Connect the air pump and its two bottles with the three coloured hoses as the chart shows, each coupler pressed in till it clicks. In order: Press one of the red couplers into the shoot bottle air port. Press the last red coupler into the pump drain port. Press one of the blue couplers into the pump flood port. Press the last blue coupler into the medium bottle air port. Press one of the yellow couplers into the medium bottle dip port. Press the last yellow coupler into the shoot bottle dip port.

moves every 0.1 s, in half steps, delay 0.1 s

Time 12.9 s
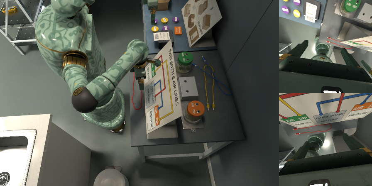C562 R488702378499600501510501401110e443645322 L505679463500600501511501401110e462642520

hold
R498496501 L498494501
R498486501e503500495 L498484501e499490498
R498472501e506494494 L497472499e495476497
R497460499e504482494 L496460499e492462496
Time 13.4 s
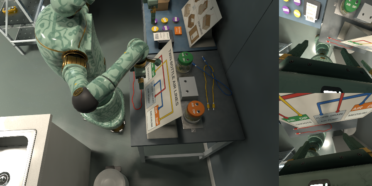C562 R488700378499600501510501401110e443645322 L505676463500600501511501401110e462641520

R496452499e501472497 L496452499e489452493
R498444501e500468500 L498444501e486446490
R501446502e500464500 L500446500e488448489
R499450503e500462500 L500450500e491452492
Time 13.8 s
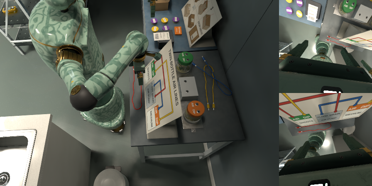C562 R488689378499600501510501401110e444639321 L505665463500600501511501401110e460631518

R498456501e500464500 L500456500e492456494
R500454500e498464501 L498456501e492454494
R500456500e498462501 L498456501e492456496
R500454500e498462501 L500454500e494456494
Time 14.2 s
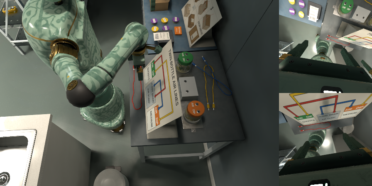C562 R488679378499600501510501401110e444631321 L505655463500600501511501401110e458621516

R500454500e500462500 L501454502e494456494
R500456500e500464500 L500456500e494456496
R499458503e500464500 L500458500e494458496
R499460503e500466500 L500460500e496460495
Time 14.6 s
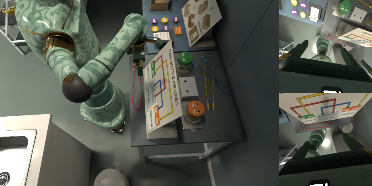C562 R488670378499600501510501401110e444623322 L505646463500600501511501401110e456611515

R500462500e502468499 L500462500e497462497
R500466500e503472497 L500466500e498464501
R500478500e503482497 L500478500e501474502
Re504496499
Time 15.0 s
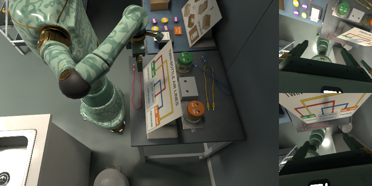C562 R488662378499600500510500401110e445616322 L505638463500600501511501401110e456603514

hold
hold
hold
hold
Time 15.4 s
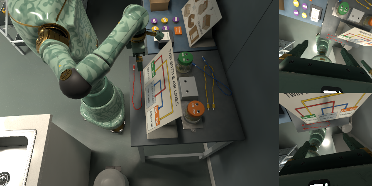C562 R489662378499600500510500401110e445615322 L505638463500600501511501401110e456601514

L498498501 B500500499
B502499493
B505496481
B509493467
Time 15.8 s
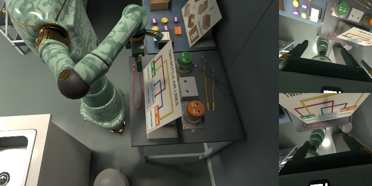C562 R488662377499600500509500400110e444615321 L505638462500600501510501401110e457601514

B513490453
B515488442
B517486434
B518485429
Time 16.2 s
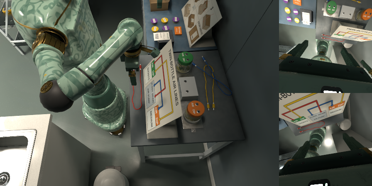C562 R484662358499600500494500400110e433615311 L514638439500600501494501400110e471601501

B519485427
B519485426
B519485429
B518486433
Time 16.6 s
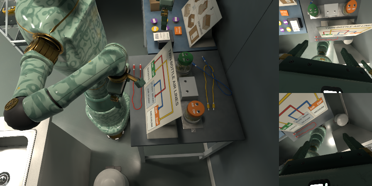C562 R471662333500600501472500404110e413615299 L519638406500600501473501404110e491601475

B515488442
B513490452
B510492465
B506495478
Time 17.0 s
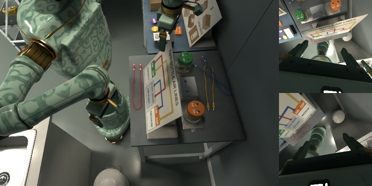C562 R460662317500600501458501409110e394615292 L518638382500600501458501409110e502601452

B502498491
hold
hold
hold
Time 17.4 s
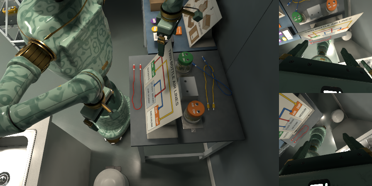C562 R457662314500600501454501411110e389615290 L517638376500600501455501411110e504601446

hold
L500500497498500499491
L499502502496504492500
L499510507491508485491
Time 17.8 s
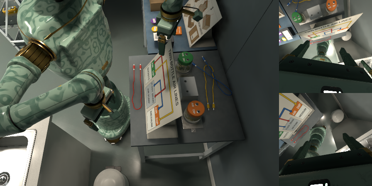C562 R457662314500600501454501411110e390615290 L517638376502600500455501411101e504601446

L496530515489512481500
L491554524488516480491
L485572532487520484500
L477586538490520490491
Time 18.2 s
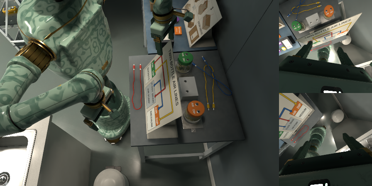C562 R457662314500600501454501411110e390615290 L516647380515599491446500416083e509605455

L474590543497520498500
L471592546500520503491
L470592548505518507500
L467590551511518509491e516560531
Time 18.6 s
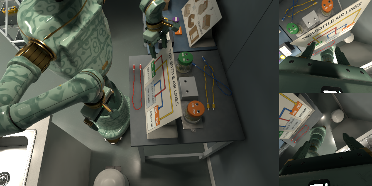C562 R457662314500600501454501411110e390615290 L511667389514598486433499425065e516618468

L468588554516520512500
L468590556519520515500
L466588559520520516500
L465586559520522513500
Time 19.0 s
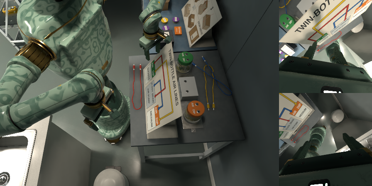C562 R457662314500600501454500411110e390615290 L504686401504600496423500436056e519630474

L467584561518522512500
L467584563518524512500
L469580562517524511500
L469582565515526510500e494560523
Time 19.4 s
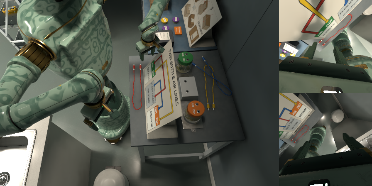C562 R457662314500600501454501411110e390615290 L497705414495599510413501450056e519640479

L470580563514528508500
L470580563515530507500
L473582563515530507500
L477582561515530507500
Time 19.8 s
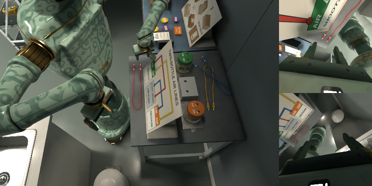C562 R457662314500600501454500411110e390615290 L491723428492597522405499470056e518653484

L480584558515528504500
L482586555514526501500
L485582544513522500500
L491574534510518500500e480552502
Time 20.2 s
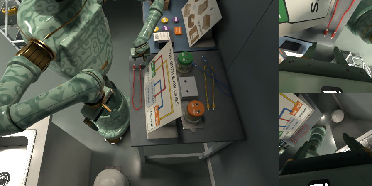C562 R457662314500600501454500411110e390615290 L487741440495594534401498490056e515664486

L497564523507514498500
L499550517505510497500
L500528510
L500510503
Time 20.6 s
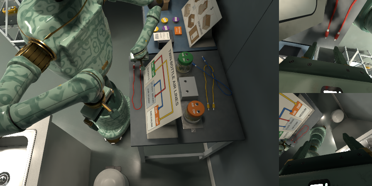C562 R457662314500600501454500411110e390615290 L486754445499592540400500499056e511673486

hold
hold
L499522502500502500472
L500546503
